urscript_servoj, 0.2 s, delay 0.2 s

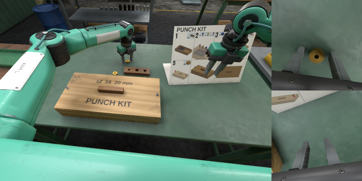R joints 105 57 -95 114 -79 94 56, 520 -278 978, -1 0 -100, 0 -100 0, 30. L joints 88 16 -100 55 94 -81 76, 761 126 815, 0 0 -100, 60 -80 0, 51. Torso joints 541. Base. Head 6 53. Camera 130 6 1324, 60 6 -80, 10 -100 0
servoj([1.8342, 0.9969, -1.6574, 1.9827, -1.3800, 1.6364, 0.9840]) # right
rq_move(185) # right
servoj([1.5370, 0.2763, -1.7382, 0.9594, 1.6424, -1.4066, 1.3184]) # left
rq_move(138) # left
set_torso([0.541])
set_base([0.000, 0.000, 0.0000])
set_head([0.0986, 0.9187])

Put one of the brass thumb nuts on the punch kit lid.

servoj([1.5348, 0.2797, -1.7341, 0.9604, 1.6449, -1.4040, 1.3153]) # left
rq_move(254) # left
set_head([0.0976, 0.9187])
